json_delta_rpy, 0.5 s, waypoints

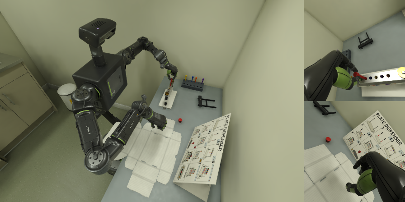R 414 -104 172, 0 0 -100, 94 33 0, 28, tips 15 17 124, 15 76 125, 6 43 74, -10 40 66, -21 39 59. L 386 348 202, 3 0 -100, -95 -32 -3, 3, tips 15 -33 125, 16 -58 126, 7 -45 62, -10 -42 56, -22 -42 51. Base. Camera 524 -580 897, -22 66 -72, 95 32 1

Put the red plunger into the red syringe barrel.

{"right": {"position": {"x": 0.0, "y": 0.1, "z": 0.0}, "rotation": {"roll": 0.0, "pitch": 0.1, "yaw": 0.0}, "thumb": {"thumb_x": -0.2, "thumb_y": -0.8, "thumb_z": 0.0}, "index": {"index_x": -0.3, "index_y": 0.5, "index_z": 0.0}, "middle": {"middle_x": 0.0, "middle_y": 0.1, "middle_z": 0.2}, "ring": {"ring_x": 0.0, "ring_y": -0.1, "ring_z": 0.0}, "little": {"little_x": 0.4, "little_y": 0.1, "little_z": -0.6}}, "left": {"position": {"x": -0.3, "y": 0.6, "z": -42.1}, "grip": 0.00, "thumb": {"thumb_x": 0.9, "thumb_y": -11.4, "thumb_z": -3.2}, "index": {"index_x": 2.0, "index_y": 11.0, "index_z": -3.3}, "middle": {"middle_x": 0.0, "middle_y": 0.8, "middle_z": 0.7}, "ring": {"ring_x": -0.2, "ring_y": -0.3, "ring_z": -0.3}, "little": {"little_x": 0.4, "little_y": 0.0, "little_z": 0.0}}, "base": {"forward": 0.0, "left": -0.1, "turn_left": 0.0}}
